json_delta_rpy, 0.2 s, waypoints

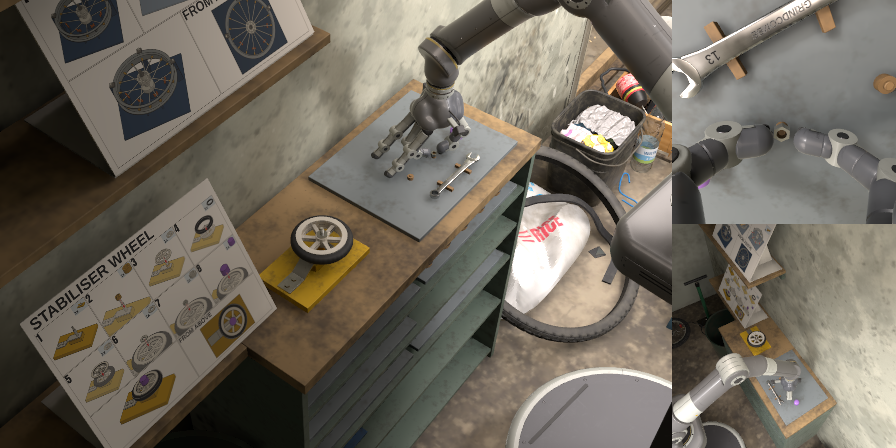R 655 44 24, 0 0 -100, 40 92 0, 16, tips 0 -21 158, 30 119 162, 0 18 160, -30 124 157. Camera -287 1280 1424, 49 -48 -73, -70 -71 0

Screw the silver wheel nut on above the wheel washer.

{"arm": {"position": {"x": -0.1, "y": 0.0, "z": 0.1}, "rotation": {"roll": 0.0, "pitch": 0.0, "yaw": -0.5}, "grip": 0.05, "thumb": {"thumb_x": 0.0, "thumb_y": 4.5, "thumb_z": 0.0}, "index": {"index_x": 0.0, "index_y": 4.8, "index_z": -4.7}, "middle": {"middle_x": 0.0, "middle_y": -4.5, "middle_z": 0.0}, "ring": {"ring_x": 0.0, "ring_y": 0.1, "ring_z": -0.1}}}
